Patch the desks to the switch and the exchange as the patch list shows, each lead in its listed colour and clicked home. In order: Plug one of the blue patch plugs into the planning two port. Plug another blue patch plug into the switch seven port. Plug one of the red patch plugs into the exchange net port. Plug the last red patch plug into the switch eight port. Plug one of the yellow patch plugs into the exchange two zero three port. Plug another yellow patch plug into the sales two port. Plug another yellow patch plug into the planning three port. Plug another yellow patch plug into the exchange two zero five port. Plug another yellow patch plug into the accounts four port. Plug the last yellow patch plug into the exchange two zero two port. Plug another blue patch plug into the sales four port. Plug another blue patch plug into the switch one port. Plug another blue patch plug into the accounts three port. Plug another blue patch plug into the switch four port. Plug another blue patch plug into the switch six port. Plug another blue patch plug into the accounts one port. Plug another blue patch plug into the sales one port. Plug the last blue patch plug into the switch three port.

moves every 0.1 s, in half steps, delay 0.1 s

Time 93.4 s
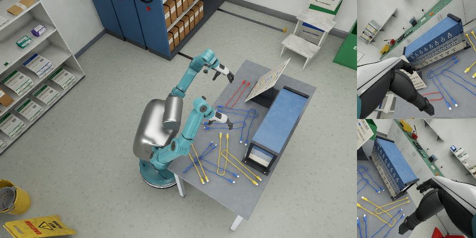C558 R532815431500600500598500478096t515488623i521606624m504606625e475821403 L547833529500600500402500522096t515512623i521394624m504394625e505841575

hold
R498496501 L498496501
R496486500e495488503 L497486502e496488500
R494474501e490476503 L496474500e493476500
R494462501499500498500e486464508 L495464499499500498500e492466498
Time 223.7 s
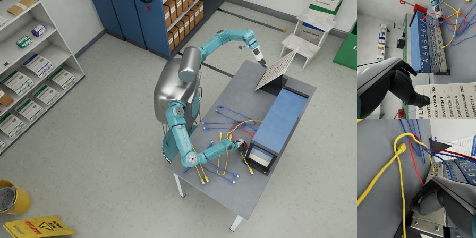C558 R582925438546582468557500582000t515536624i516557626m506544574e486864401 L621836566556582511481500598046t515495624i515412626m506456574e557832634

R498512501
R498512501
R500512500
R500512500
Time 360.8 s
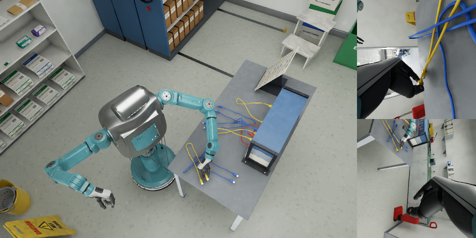C558 R377836328508582444599500514015t515526624i515568626m506544574e295828379 L511917392525572435593500536001t515465624i517442625m506456564e519860498

L499446498498502501500
L499454498497504499500
L500474500
L500492500
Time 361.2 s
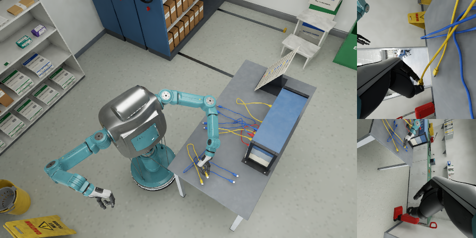C558 R377836328508582444599500514015t515526624i515568626m506544574e295828379 L511906392524571434594500534001t515465624i517442625m506456564e521856499

hold
L500500500t505473489m500499499
hold
hold
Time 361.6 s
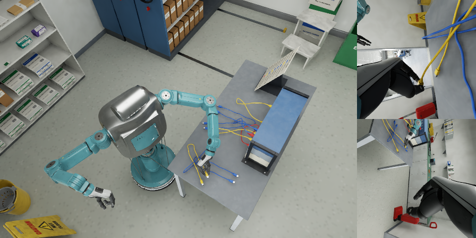C558 R377836328508583444599500514015t515526624i515568626m506544574e295828379 L511906392524571434594500533002t515465624i517442625m506455563e521856499

hold
hold
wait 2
L497500499 B499503500
B495514500
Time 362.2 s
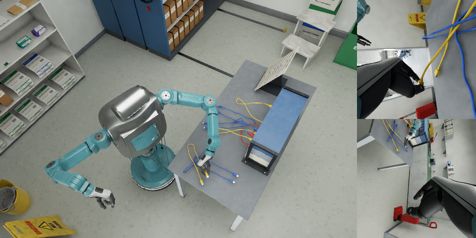C558 R377836328508583444599500514015t515526624i515568626m506544574e295828379 L511906392524571434594500534002t516465624i517442625m507455563e521856499

B491528501
L506500506 B487540501
B484549501
B483554500
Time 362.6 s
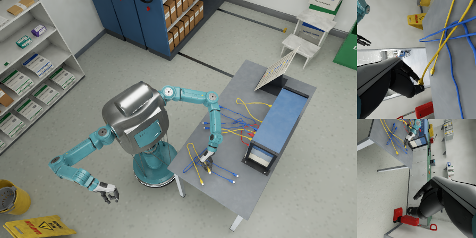C558 R385836340509583444599500515015t515526624i515568626m506544574e305828393 L519906404524571434594500534002t516465624i517442625m507455563e531856514

B483553500
B484548501
B487539501
B491527500
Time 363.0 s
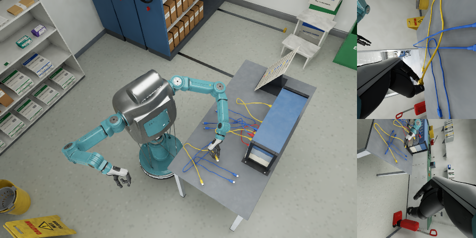C558 R399836360509582444599500515015t515526624i515568626m506544574e317828411 L533906424524571434594500534002t516465624i517442625m507455563e543856533

B496513500
hold
hold
hold
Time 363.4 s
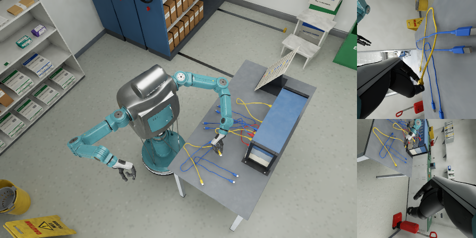C558 R402836364509582444599500515015t515526624i515568626m506544574e319828414 L536906429524571434594500534002t516465624i517442625m507455563e545856536

hold
hold
hold
hold
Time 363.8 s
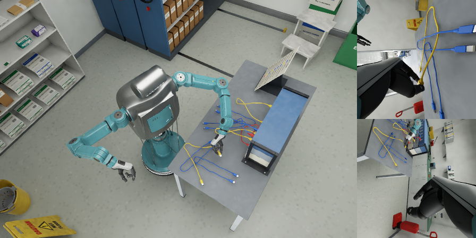C558 R402836364509583444599500515015t515526624i515568626m506544574e319828414 L536906428524571434594500534002t516465624i517442626m507455563e545856535

hold
hold
hold
hold
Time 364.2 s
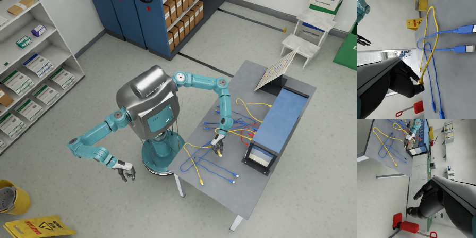C558 R402836364509583444599500515015t515526624i515568626m506544574e319828414 L536906428524571434594500534002t517465624i517442626m507455563e545856536

hold
hold
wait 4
L501480502
L502456503
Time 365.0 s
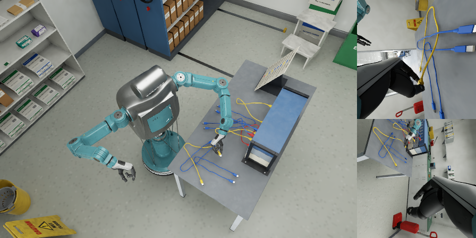C558 R402836364509583444599500515015t515526624i515568626m506544574e319828414 L536906429524571434594500534002t517465624i517442626m507455563e545855536

L503438510
L506430519500496500500
L514422533500490500500
L520420546500486500500
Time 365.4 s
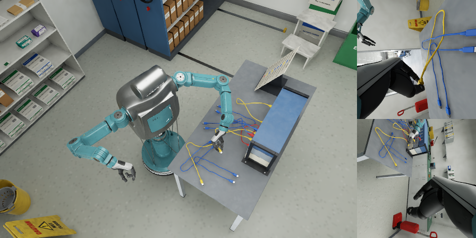C558 R402836364509583444599500515015t515526624i515568626m506544574e319828414 L537892432526571435593500536002t517465624i517442626m507455563e547849541

L527426563500482500500
L532436576500480500500
L536450583498478501500
L541460587498476501500
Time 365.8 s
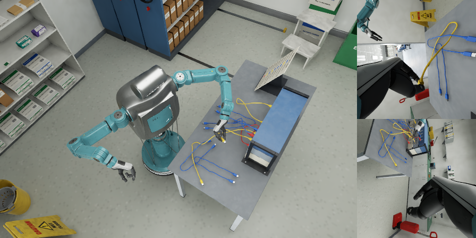C558 R402836364509583444599500515015t515526624i515568626m506544574e319828414 L543877446535571439587499548002t517465624i517442626m507455563e545840558

L546474589500474500500
L551486588500472500500
L556502585500474500500
L561514582500474500500
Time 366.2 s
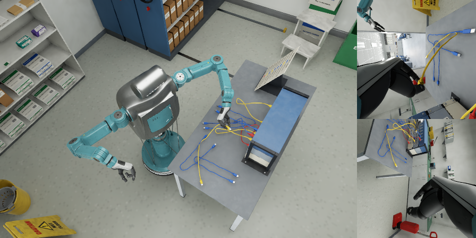C558 R402836364509583444599499515015t515526624i515568626m506544574e319828414 L554872465546570446576500565002t517465624i517442626m507455563e537833576

L567528577500476500500
L569540569500478500500
L577548550500480500500
L583552533500482500500
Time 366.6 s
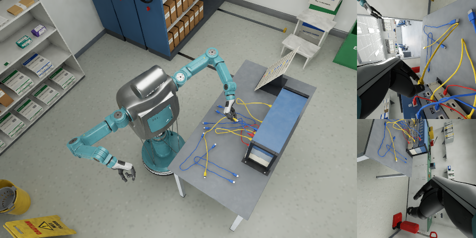C558 R402836364509582444599500515015t515526624i515568626m506544574e319828414 L569879481554570454564500577002t517465624i517442626m507455563e532829583

L587552510500486500500
L584550493502492499500
L577544481
L568538475
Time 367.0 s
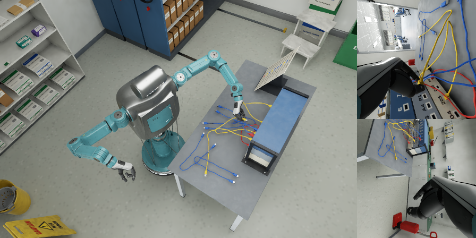C558 R402836364509583444599500515015t515526624i515568626m506544574e319828414 L587890482558571459558500582002t517465624i517442626m507455563e538835575

L558530473
L548526475e521520453
L539520475e517514458
L532514479e512512465
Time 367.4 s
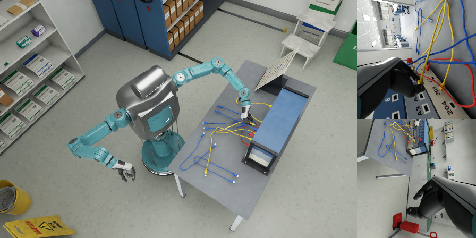C558 R402836364509582444599500515015t515526624i515568626m506544574e319828414 L599896477558570459558500582002t517465624i517442626m507455563e543840565

L516510488
hold
hold
hold
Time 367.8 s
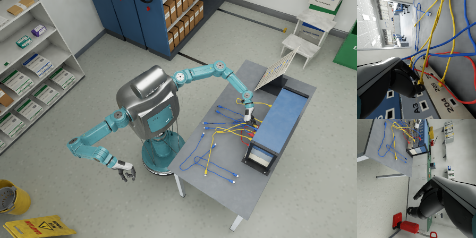C558 R402836364509582444599500515015t515526624i515568626m506544574e319828414 L602898474558570459558500582002t517465624i517442626m507455563e543841562

hold
hold
L502500499
L505500497
L507500496
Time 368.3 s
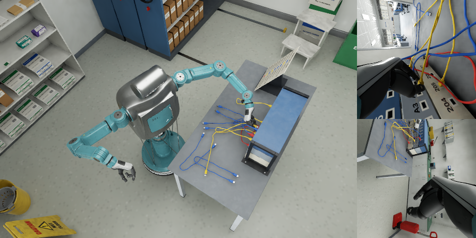C558 R402836364509583444599500515015t515526624i515568626m506544574e319828414 L602898474558570459558500582002t517465624i517442626m507455563e544842562

L506498494
L508498493
L509500492
L509500492
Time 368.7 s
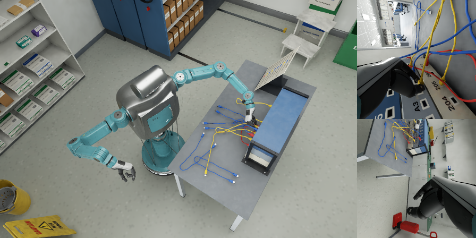C558 R402836364509582444599500515015t515526624i515568626m506544574e319828414 L604898473558570459558500582002t517465624i517442626m507455563e544842560

L509500495
L509500495
L509500495
L510500494t501474489i505528486
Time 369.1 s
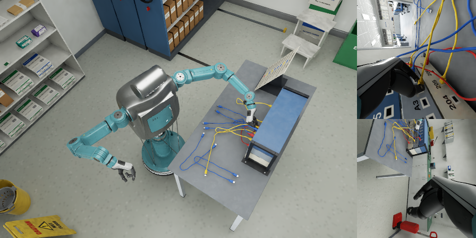C558 R402836364509582444599500515015t515526624i515568626m506544574e319828414 L605898472558571459558500582002t518465624i517442626m507455563e545843558

L512500493
L515500494
L501502502
Lt497475489
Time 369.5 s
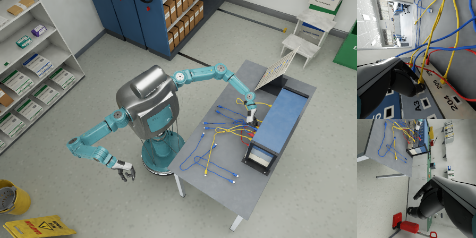C558 R402836364509582444599499515015t515526624i515568626m506544574e319828414 L605897471558570459558500582001t520464624i516442625m507455563e545843557

L504502502500500500500
hold
hold
hold
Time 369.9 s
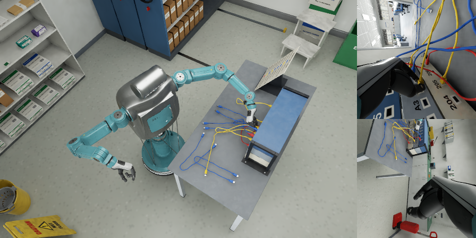C558 R402836364509582444599500515015t515526624i515568626m506544574e319828414 L605897472558571459558500581001t520465624i516442625m507455563e545843558

Lt497475489i506529486
hold
hold
L499500503
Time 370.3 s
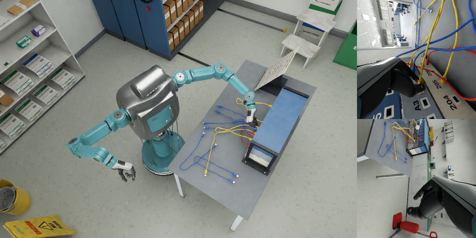C558 R402836364509582444599500515015t515526624i515568626m506544574e319828414 L605898472558571459558500581002t519465624i516442625m507455563e545843558

L494500506
L492500507
L491500508
hold
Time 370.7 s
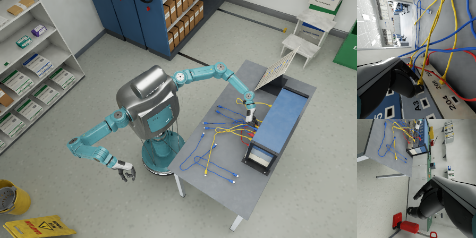C558 R402836364509583444599500515015t515526624i515568626m506544574e319828414 L604897473558570459558500582002t515465624i516442625m507455563e544842560

hold
L500502500
hold
L500500500498500501500
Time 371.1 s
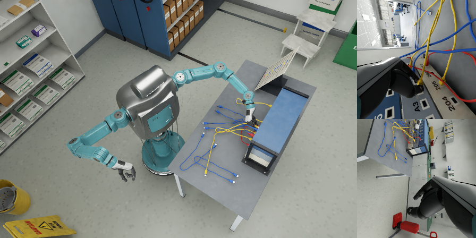C558 R402836364509583444599500515015t515526624i515568626m506544574e319828414 L603898473558570459558500582002t514465624i516442625m507455563e544842560

L500502500498500504500
L502502499495500507500
L503502498
L505502497
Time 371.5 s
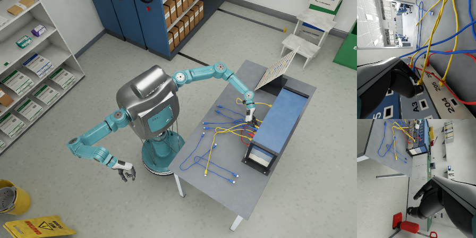C558 R402836364509583444599500515015t515526624i515568626m506544574e319828414 L604898473555571457558504582002t514465624i516442625m507455563e544843559

L507502496
L508500493
L508500493
L509500495
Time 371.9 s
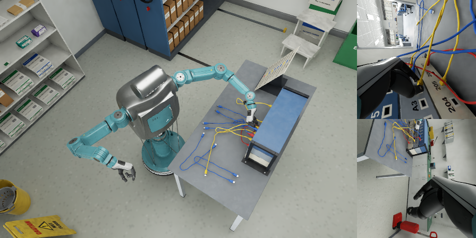C558 R402836364509582444599500515015t515526624i515568626m506544574e319828414 L605898472555572457558504582002t514465624i516442625m507455563e545844557

L509500492
L511500491
L502502499500500500500
L498500501
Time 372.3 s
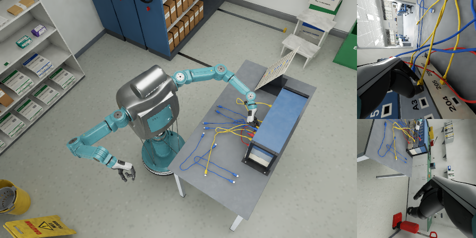C558 R402836364509582444599500515015t515526624i515568626m506544574e319828414 L606898472555572457558504581002t514465624i516442625m507455563e545844556

hold
hold
Lt504474490
hold
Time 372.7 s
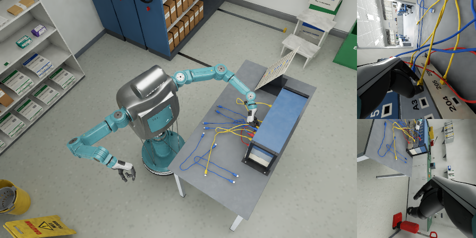C558 R402836364509583444599500515015t515526624i515568626m506544574e319828414 L606898472555572457558504581002t514465624i516442625m507455563e545844557

Lt504473489i506529485
L502500496500498500500t504470487i506531484
L509498492500494500500
L515498487
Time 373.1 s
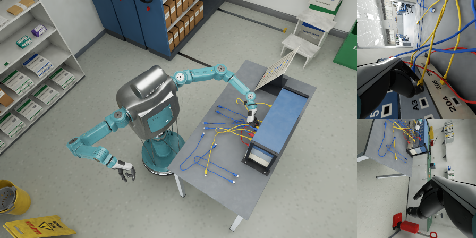C558 R402836364509582444599500515015t515526624i515568626m506544574e319828414 L606898471556572458556504582002t515466624i516443625m507455563e545844556

L520500486t504470486
L521500488499500498500
L522500490499502498500
L521502488499500498500
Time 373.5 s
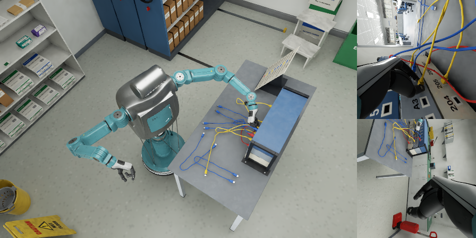C558 R401836364509582444599499515015t515526624i515568626m506544574e319828414 L607898470555572458557504582002t517466624i517443625m507455563e546845553

L512502489499494498500
L514502488
L516502491499498498500
L517502490499500498500
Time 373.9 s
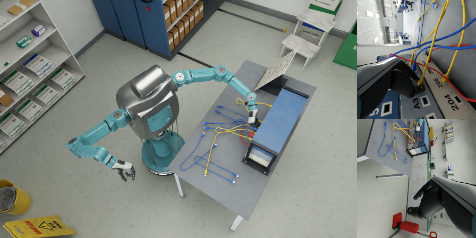C558 R401836364509582444599499515015t515526624i515568626m506544574e319828414 L607898470556572459556504583002t517466624i517443625m507455563e546845553

hold
hold
L509502495t501472488i504527486
L501500502t500487496i501513495
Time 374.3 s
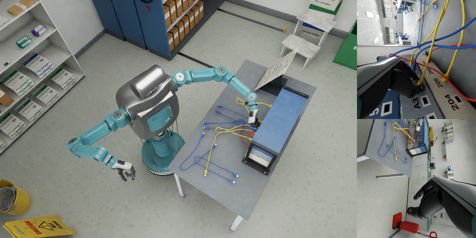C558 R401836364509582444599499515015t515526624i515568626m506544574e319828414 L607898470556572459556504583002t517466624i517443625m507455563e546845554

Lt501500500i499500500
Lt501501500i500499500
L503500498t501501500i501498500
L500498500t501502500i501498500
